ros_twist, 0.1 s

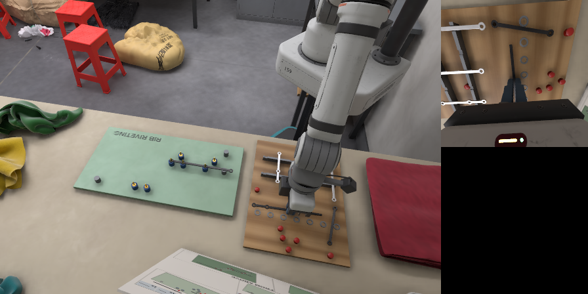R 516 285 21, 0 0 -100, 76 66 0, 4. Base. Camera 869 408 650, -42 -47 -77, -76 65 2

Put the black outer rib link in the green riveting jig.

twist: {linear: {x: 0.001, y: 0.000, z: 0.077}, angular: {x: 0.00, y: 0.00, z: 0.00}}
gripper: {position: 0.000}
cmd_vel: {linear: {x: 0.000, y: 0.000}, angular: {z: 0.00}}
